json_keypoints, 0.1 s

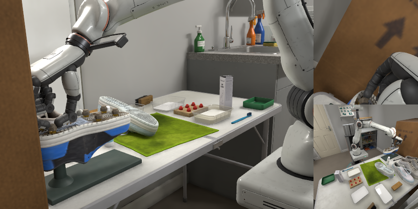R 456 532 858, 1 12 -99, 4 99 12, 2, tips 24 48 155, 26 81 156, 9 62 97, -14 58 87, -31 57 79. Base. Camera -164 844 1072, 66 -71 -24, -73 -68 -3
{"arm": {"points": [455.3, 517.8, 976.9, 455.8, 520.9, 856.5, 456.7, 542.6, 859.0], "thumb": [23.6, 48.2, 154.9], "index": [25.8, 80.8, 156.3], "middle": [9.3, 61.9, 97.1], "ring": [-14.3, 58.0, 86.9], "little": [-30.6, 56.7, 78.5]}, "base": [0.0, 0.0, 0.000]}

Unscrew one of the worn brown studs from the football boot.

{"arm": {"points": [460.6, 520.0, 976.8, 458.9, 524.0, 856.4, 453.5, 543.1, 858.8], "thumb": [25.6, 54.2, 151.9], "index": [25.9, 77.5, 154.7], "middle": [9.3, 62.9, 95.1], "ring": [-14.4, 59.1, 85.4], "little": [-29.6, 57.7, 76.5]}, "base": [0.0, 0.1, 0.000]}
